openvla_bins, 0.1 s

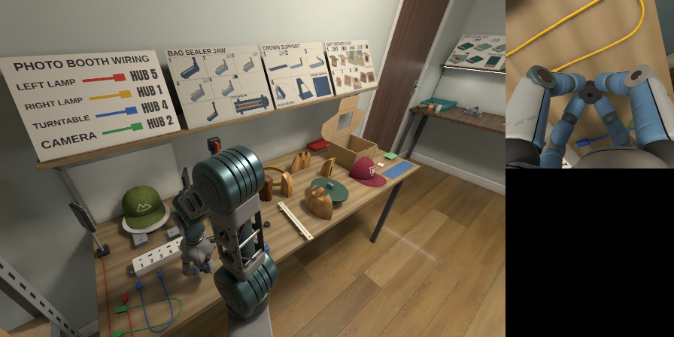R -180 340 757, -1 80 60, -60 48 -64, 22, tips 0 -20 157, 21 0 157, 0 21 157, -21 0 157. Base. Head -52 33. Camera 750, 0 -84 -55

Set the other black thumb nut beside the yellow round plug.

128 134 129 128 131 130 11 128 128 128 128 128 128 128 128 128 128 128 128 128 128 128 128 128
